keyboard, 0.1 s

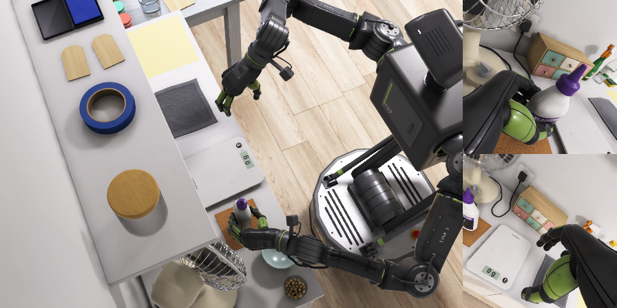R -25 1289 765, 3 100 -5, -88 0 -48, 74, tips 15 2 124, 23 90 125, 6 92 125, -10 41 66, -22 39 60. L -29 1472 518, -38 43 82, 91 0 42, 36, tips 15 -20 124, 21 -71 125, 4 -72 125, -13 -72 122, -28 -68 109. Camera 1568, -4 90 43, 100 4 0

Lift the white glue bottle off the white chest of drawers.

R> d2 r7 s7 k2 q2 l1 x4 thumb 0 -1 0 middle 1 2 0 L> d4 r16 w12 e4 x15
